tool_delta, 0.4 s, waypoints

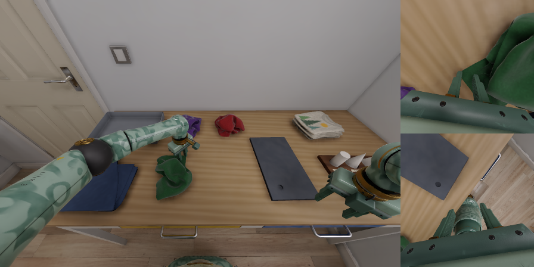R 380 427 129, 0 100 -1, 75 0 -66, 57. L -89 578 404, -1 100 -1, -71 -1 -71, 24. Base. Head 0 46. Camera 597, 0 72 70, 100 0 0

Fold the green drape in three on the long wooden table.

R500500500500500499500 L501493504500499501500 B500500500
